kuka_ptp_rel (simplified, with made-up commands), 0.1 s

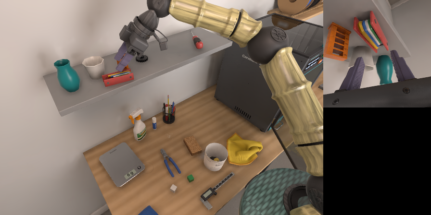R joints 24 59 91 64 -50 66 -27, 686 211 596, 30 56 -77, -93 37 -9, 50. Torso joints 922. Camera 154 411 916, 59 -41 -70, -58 -81 -1

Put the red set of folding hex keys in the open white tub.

PTP_REL {A1 -0.57, A2 0.74, A3 -0.86, A4 0.68, A5 -0.40, A6 -1.26, A7 0.18}
